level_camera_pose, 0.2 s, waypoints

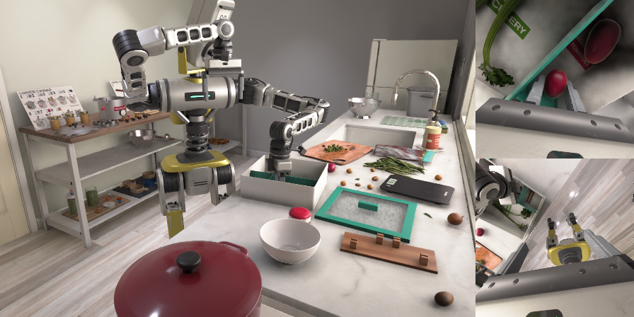R -49 161 1107, 0 100 0, -94 0 -35, 110. L 139 470 1026, 0 100 0, 15 0 -99, 37. Base. Camera 504, 0 33 95, 100 0 0
R488540527500600500406500465110 L535617507500600500515500401037 B500500500

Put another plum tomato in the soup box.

L535620507500600500515500401036
